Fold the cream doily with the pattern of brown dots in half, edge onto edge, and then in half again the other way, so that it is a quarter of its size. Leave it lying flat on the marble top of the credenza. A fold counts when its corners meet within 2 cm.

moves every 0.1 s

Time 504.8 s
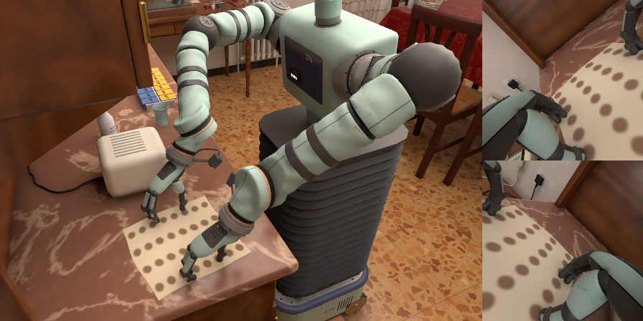C537 R458643393506599490416500445050t513508605i518571605m504571605e473574481 L481643358494599510584500555050t513491605i518429606m504429605e560552367

hold
Lm500499501
hold
Rt500501500i500497500m500498501 Lt500499500i500502500m500502501
Rt500504500i500495500m500495501 Lt500497500i500504500m500505501
Ri500495500 L501501501i500505500
Rt500504500i500495500m500495500 Lt500496500i500505500m500505500
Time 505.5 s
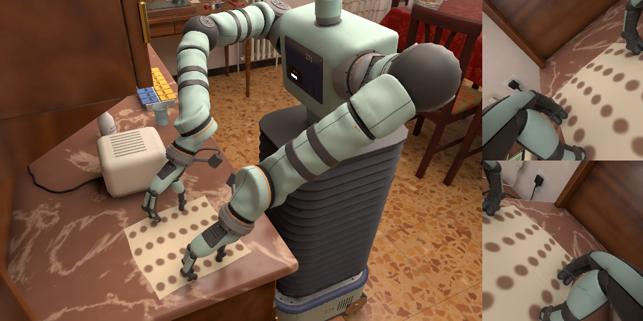C537 R458643393506599489416499445043t513511605i518566605m504567605e473574481 L480643357493599510584500554045t513490605i518433606m504433605e560552367

Rt500504500i500495500m500495500 Lt500496500i500505500m500505500
Rt500504500i500495500m500495500 Lt500496500i500505500
Rt500504499i500495500m500495500 Lt500496500i500506500m500504501
Rt500505499i500495500m500496500 Lt500495500i500506500m500504501
Rt500505500i500495500m500496500 Lt500495500i500506500m500504501
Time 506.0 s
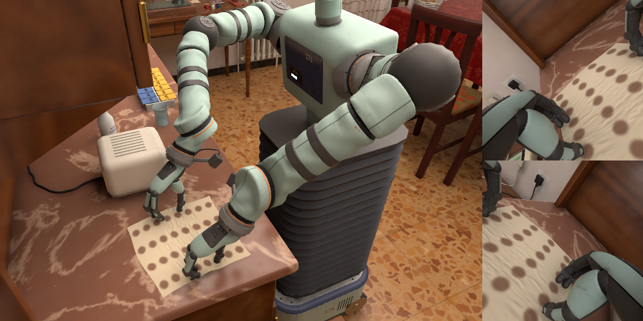C537 R458643393506599489416499445030t513517604i518559605m504561605e473574481 L480643357493599510584500554032t513485605i518442606m504439605e560552367

Ri500495500m500496500 Lt500494500i500506500m500504501
Rt500504500i500495500m500496501 Lt500494500i500506500m500504501
Rt500504500i500495500m500496501 Lt500494499i500506499m500504500
Rt500505500i500495500m500496501 Lt500494499i500506499m500505500
Rt499504500i500495500m500496500 Lt499494500i500506500
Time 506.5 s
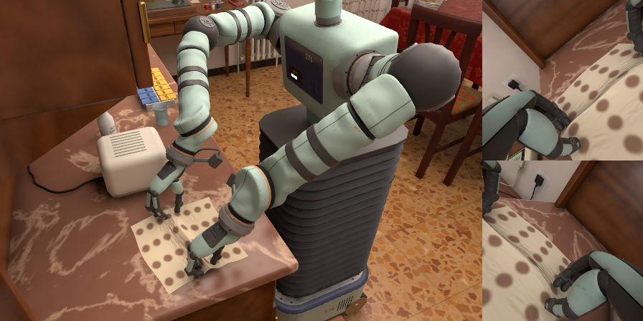C537 R458643393506599490416499445018t513522605i518551605m504555605e473574481 L480643357493599510584500554016t513477604i518450605m504446605e560552367

Rt499505500i500495500m499495500 Lm500504501
Rt500505500i500494500 Lt500495500i500505500m500504501
Rt500506500i500494500m500495500 Lt500494500i500506500m500504501
Rt500507499i500493499m500495500 Lt500494499i500506499m500504500
Rt500508499i500493498m500495500 Lt500494499i500507498m500504500
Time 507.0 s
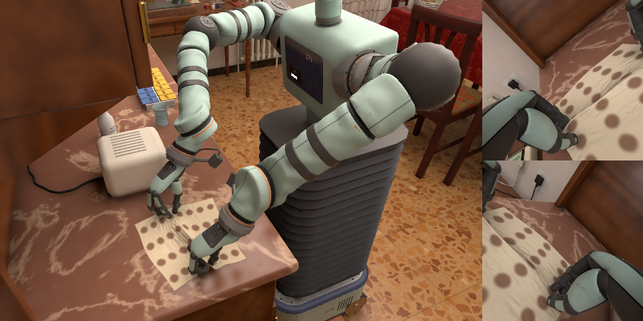C537 R458643393506599490416499445005t513528605i518543605m503548605e473574481 L480643358494599510584500555004t513471605i518456606m504454604e560552367

Ri500494498m500496500 Lt500494500i500506498m500504501
Rt500505500m500496500 Lt500498500
Rt500505500m500496501 Lt500500499m500504501
Rt500506500m500496501 Lm499504500
Rt500507499m500496500 Lm499504500
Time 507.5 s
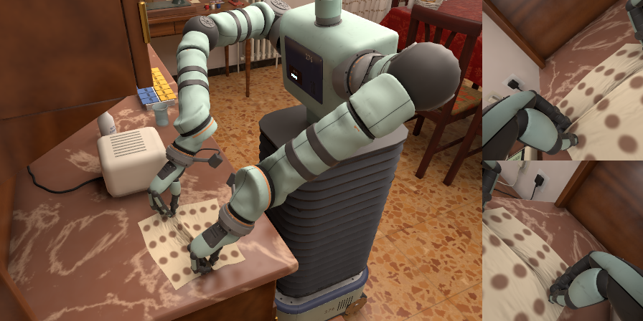C537 R458643393506599490416500445000t512532606i518540605m503542605e473574481 L480643358494599510584500555000t513472605i518459605m503461604e560552367

Rt500508499m500496500 Lt500491498i499502499m500499500
Rt501507498i499500500m500499500 Lt501486496i499505498m500499499
Rt501512496i499495498m500498499 Lt501482495i498508497m501501499
Rt502516494i498491497m500497498
Rt502516494i499490496 Li499509496
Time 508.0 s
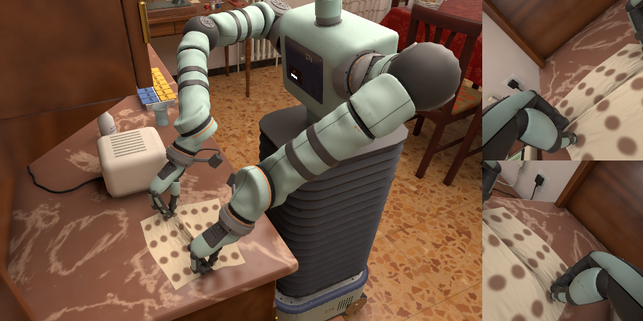C537 R458643393506599490416500445000t512537605i517542606m503539604e473574481 L481643358494599510584500555000t513470605i516458605m504459604e560552367

Lt501484494
Li500510496
hold
Rt502515495i497490496m501496499e497511501
Re493520504
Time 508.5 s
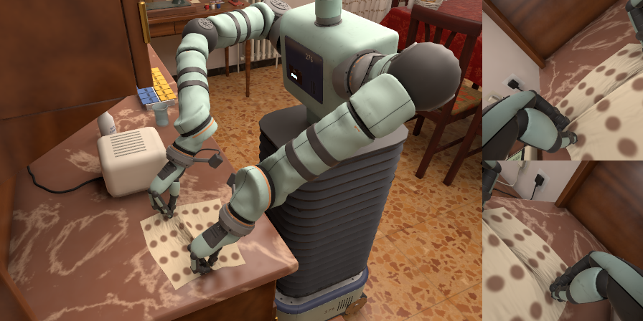C537 R458643393506599490416500445000t512538605i519542605m503539605e472576482 L481643358494599510584500555000t513470605i518458605m504459604e560552367

Re493525505
Rt502516494i498489495m500495498e494527505
R500495501e497519503 L501496501
R500487501i498488495e498503502 L501487501
R502475502500501501500e499489501 L502474502500501501500
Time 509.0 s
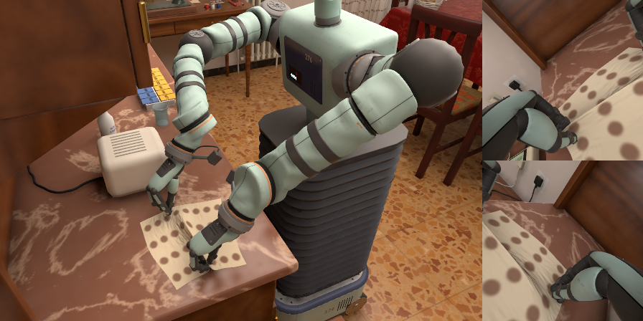C537 R458640392506599490416500446000t511539605i517542606m502537605e469584484 L481640357494599510584500554000t513470605i518458605m504458605e561551368

R505464504499501501500 L504464503499501502500e519488502
R509459505498501502500 L508460504498501502500e525491500
R514462506499502503500t502498500i501499500m501504501 L511462504498502502500
R521469508498504504500 L518468505498503504500
R531476511497505506500e506472500 L526476507497505506500
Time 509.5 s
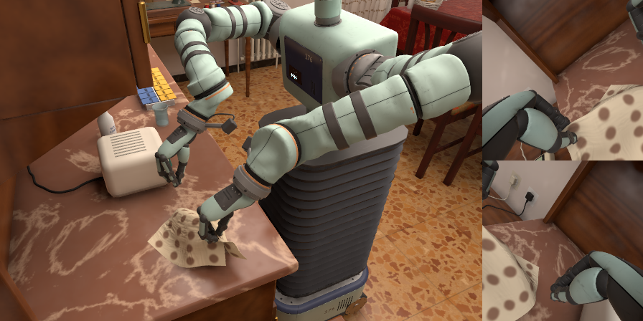C537 R465621395500599486414493450000t512536605i518543606m503540605e468571486 L487621359488599507586507551000t513470605i518458605m504458605e578548367

R538484513496505507500t501501499e511470496 L531484510496506507500
R541492515496506508500e513477494 L533492511496506507500
R541497516496506508500t500502499m500501500e515486490 L533498511496506508500
R540500515496506508500t501503499i500497499e520489485 L533501510496506508500e544570507
R531501512497505506500t501504499 L525500508497504506500
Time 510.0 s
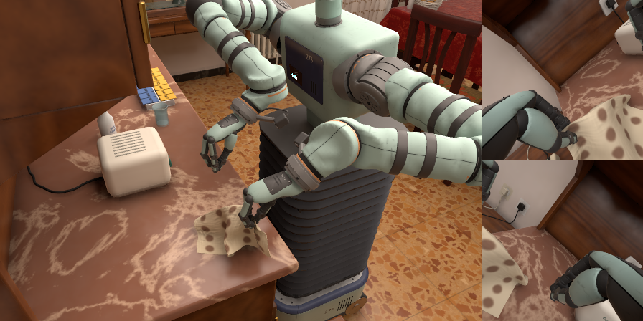C537 R486618402483596479411476460000t512536605i518543606m503541605e476559482 L503619364474596502589524540000t513470605i518458605m504458605e608584363

R515501507 L513500504498502502500
hold
Rt500503499i500498499 L499499501
R500499501
hold
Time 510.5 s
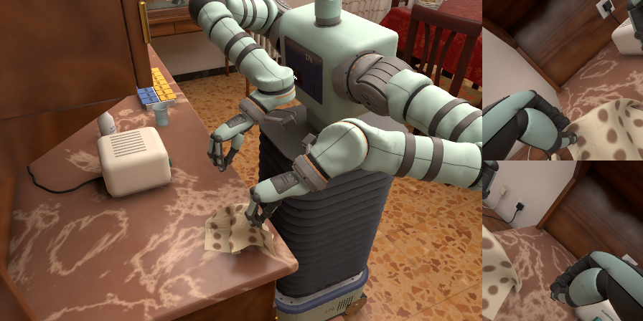C537 R488619403482596479411475462000t512537604i519543606m503541605e478558481 L505619364473596501589524538000t513470605i518458605m504458605e611589364

hold
R503498501t500503499i499497499m500499500 L503498501
R503498501
hold
hold
Rt500502499
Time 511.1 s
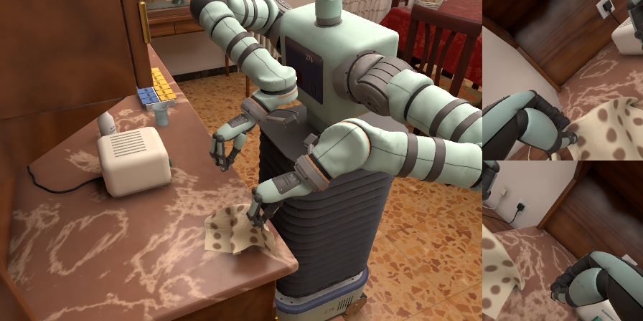C537 R489619403482596479411475462000t512536604i518543606m503540605e479558481 L505619364473596501589524538000t513470605i518458605m504458605e611589365

Ri500498500
hold
Rt500503499
Rt500502499m500501500
hold
hold
Rt500503499
Rm500499500
hold
hold
Rm500501500
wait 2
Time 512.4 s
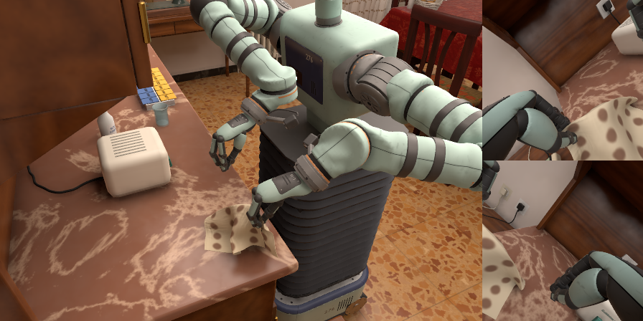C537 R489619403482596479411475462000t512536604i519542606m503540605e479558481 L505619364473596501589524538000t513470605i518458605m504458605e611589365

hold
Rm500499500
hold
hold
hold
Rt500502499
hold
hold
Rt500503499
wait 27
Ri501500500
hold
Rt500502499
Ri500501500m500501500
hold
Ri499500500
Rt500503499m500499500
hold
R499499501498501499500t500501499i501502500m500502500 L498498499
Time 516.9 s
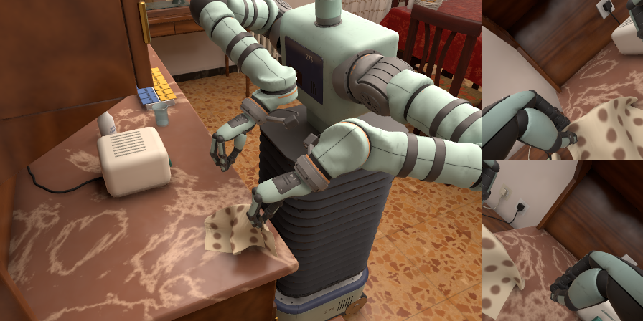C537 R489619403482596479411475462000t512535604i519542606m503540605e479558481 L505619364473596501589524538000t513470605i518458605m504458605e611589365

R497502501494502496500t499490501i502511502m500510501e495502503 L492499494501502498500
R495505501491504493500t499477501i502523502m499520502e493500504 L487501490502504496500
R493505501489504492500t500474500i500526500m500521500e492501505 L485501489501504496500
R493505502489504492500t501482499i500520499 L486500489501504496500
R494505502490504492500i498513497m501511499 L487500490501504496500
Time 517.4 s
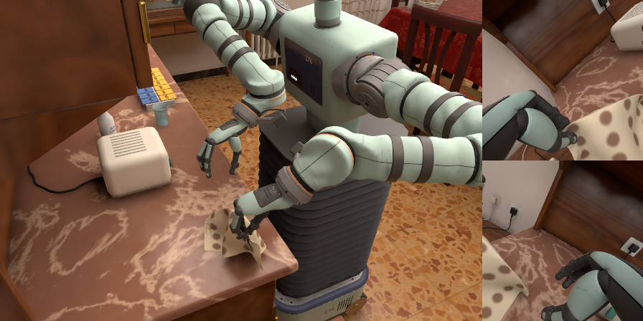C537 R486622402493593463406482472043t512510604i520567607m503563605e474559484 L498620358480598506593517533000t513470605i518458605m504458605e604580361

R494505502490504492500t500497500i499504498e495500505 L487500490501504497500e480465498
R495505501489504493500 L487501490502504496500
R496503501491504494500t500501500e497501504 L491499490
R498502502e499501501 L496498494
Rt501501500i499499500 L500498499499500500500
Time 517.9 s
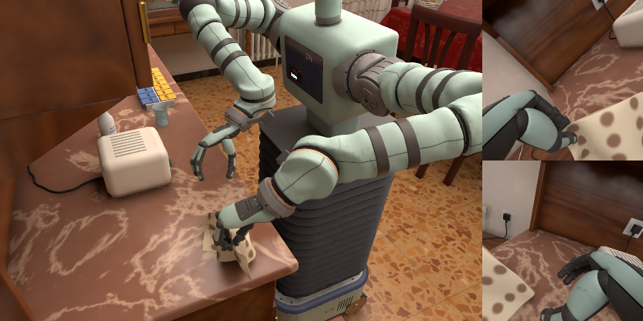C537 R483624402500587451403488480047t512509604i519569605m504568605e472559486 L493621353485599508595512529000t513470605i518458605m504458605e593561362

hold
L502498502
hold
hold
R500499502
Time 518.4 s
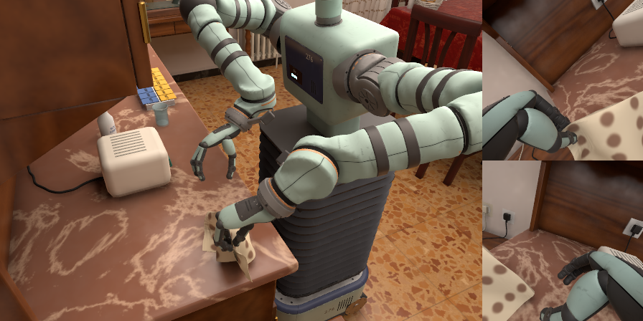C537 R484624402499587451403488480047t513510604i518568605m504568605e472559486 L493621353485599508595512529000t513470605i518458605m504458605e592560362

R499499502 L501498504
R499499502
L502497503
hold
hold
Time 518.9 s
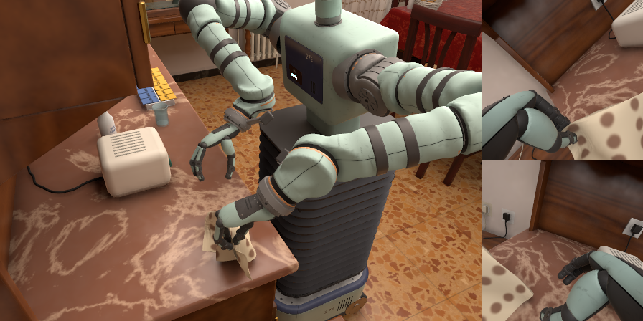C537 R483624402499587451403488480047t513510604i518568605m504568605e471559486 L493621353485599508595512529000t513470605i518458605m504458605e592560362

hold
hold
R495504490496495496500t500502500i500499500m500499500
R491510479493490492500t500504500i500498500
R493514476492489491500t500508500i500495500m500498500
R497515478491489491500t500503500i500498500m500499500
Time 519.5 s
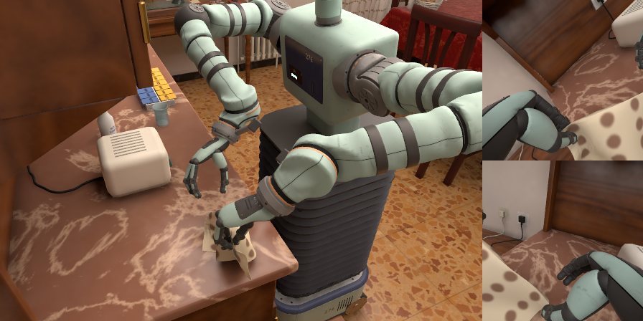C537 R481630393516582445405496468039t513515604i518565605m504567605e467569488 L493621353485599508595512529000t513470605i518458605m504458605e592560362

R503517481490491493500t500499500i500501500
R507518483490493495500i500502500
R507516487491496497500i500501500e503526495
R505511491493499498500e507508491
R503505495e506498493
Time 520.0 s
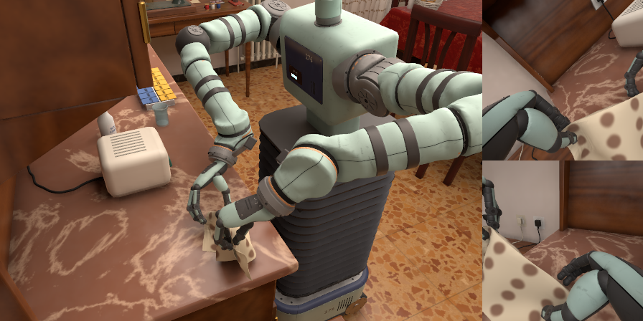C537 R484638384526572435408498460042t512513604i518567605m504567605e467582487 L493621353485599508595512529000t513470605i518458605m504458605e593561362

Re503499497
hold
hold
R500499502
hold
Rt500503500i500497500m500497500
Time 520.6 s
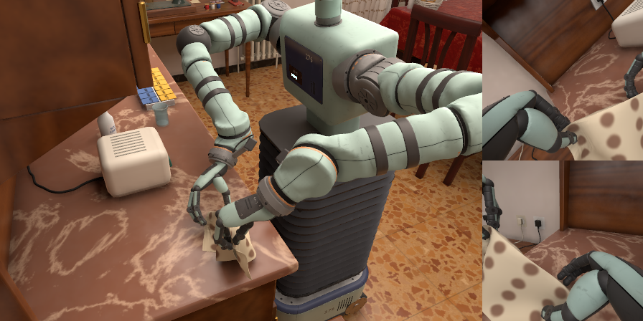C537 R484638384526571435408498460042t512513604i518567605m504567605e467582486 L493621353485599508595512529000t513470605i518458605m504458605e593561362

Rt500505500i500495500m500495500
Ri500495500
Rt500504500i500495500m500495500
Rt500503500i500495500m500495500
Rt500503500i500494500m500495500
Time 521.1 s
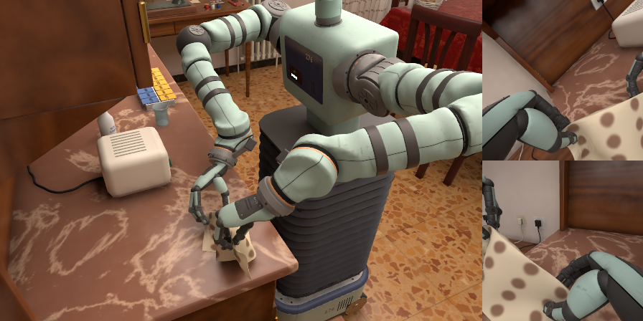C537 R484638384526571435408498460029t513518604i518559605m504560605e467582486 L493621353485599508595512529000t513470605i518458605m504458605e593561362

Rt500503500i500494500m500495500
Rt500503500i500494500m500495500
Rt500503500i500494500m500495500
Rt500504500i500494500m500495500
Rt500504500i500494500m500495500
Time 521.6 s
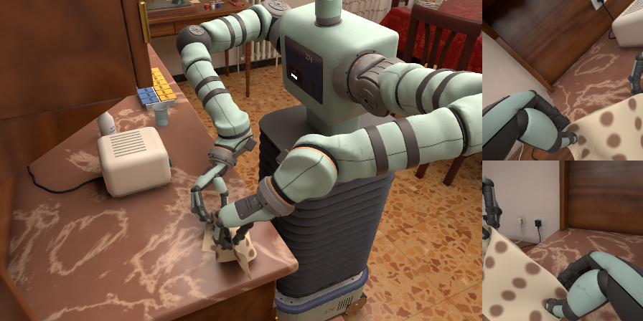C537 R484638384526571435408498460017t513522604i518550606m504552605e467582486 L493621353485599508595512529000t513470605i518458605m504458605e593561362

Rt500504500i500494500m500495500
Rt500504500i500493500m500495500
Rt500504500i500493499m500495500
Rt500504500i500493498m500495500
Rt500504500m500495500
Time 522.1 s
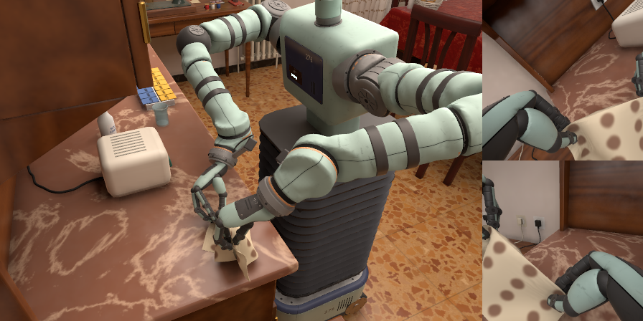C537 R484638384526571435408498460002t513528604i518541605m504545605e467582486 L493621353485599508595512529000t513470605i518458605m504458605e593561362

Rt500505500m500495500
Rt500506500m500495500
Rt500507499
Rt500506498i499498499m500498498
Rt501511496i499494497m500495497
